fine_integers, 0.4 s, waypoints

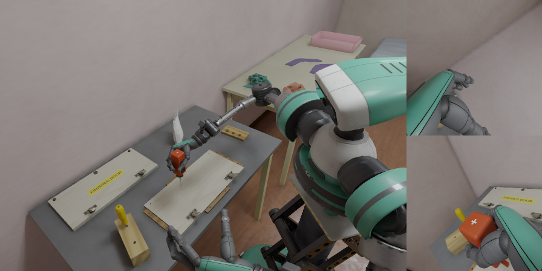R 507 -244 264, 38 78 -50, 90 -44 -1, 13, tips 15 31 123, 20 59 124, 4 59 125, -13 74 121, -28 73 109. L 489 173 507, 14 -99 8, -99 -14 1, 96, tips 15 12 123, 21 -106 124, 4 -106 125, -13 -107 122, -28 -104 102. Base. Camera 530 468 970, -15 -77 -61, -98 21 -3
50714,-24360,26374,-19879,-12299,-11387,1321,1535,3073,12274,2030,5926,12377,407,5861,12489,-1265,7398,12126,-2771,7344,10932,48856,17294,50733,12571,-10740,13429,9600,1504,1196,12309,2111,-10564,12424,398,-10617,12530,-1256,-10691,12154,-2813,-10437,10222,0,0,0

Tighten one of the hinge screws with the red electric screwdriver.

36820,-30385,25423,-18622,-13627,-10436,0,1690,4421,11879,2036,5111,12138,417,5622,12412,-1254,7137,12064,-2767,7324,10926,48818,17353,50746,12571,-10739,13434,9600,1502,1195,12310,2112,-10562,12425,399,-10616,12531,-1257,-10692,12153,-2814,-10436,10223,4,1,1
